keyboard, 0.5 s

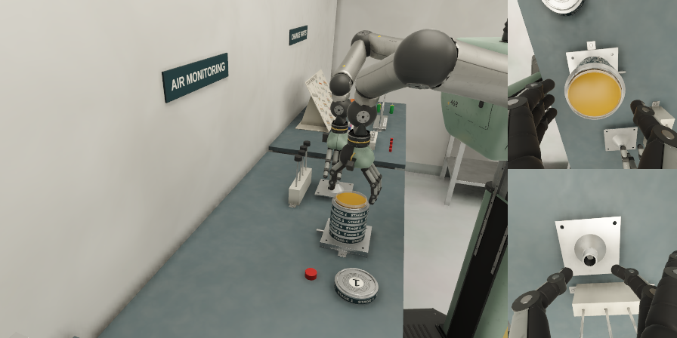R 306 576 1211, 0 100 -1, -33 -1 -94, 54, tips 0 -37 145, 23 101 130, 0 34 147, -23 103 129. L 285 503 903, 2 100 0, -86 1 52, 108, tips 0 64 145, 23 -60 147, 0 -61 147, -23 -60 147. Base. Camera 681, 0 43 90, 100 1 0

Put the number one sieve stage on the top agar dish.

R> s1 x1 L> a23 f8 s87 z18 thumb 0 6 0 index 0 -9 0 middle 0 -8 0 ring 0 -10 0
